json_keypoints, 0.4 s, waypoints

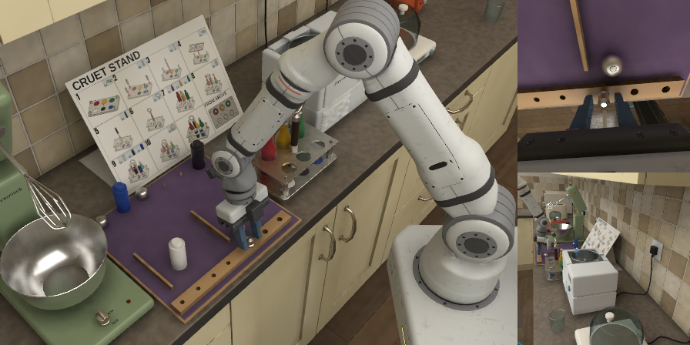R 466 -121 43, -15 14 -98, -66 -75 0, 33. Base. Camera 449 650 1011, 0 -71 -70, -100 -1 1
{"arm": {"points": [484.3, -137.7, 160.5, 483.3, -101.3, 43.2, 448.5, -140.6, 43.1]}, "base": [0.0, 0.0, 0.000]}

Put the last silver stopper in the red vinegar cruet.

{"arm": {"points": [484.4, -137.6, 156.7, 476.0, -109.9, 39.3, 456.4, -132.0, 39.2]}, "base": [0.1, 0.0, 0.000]}
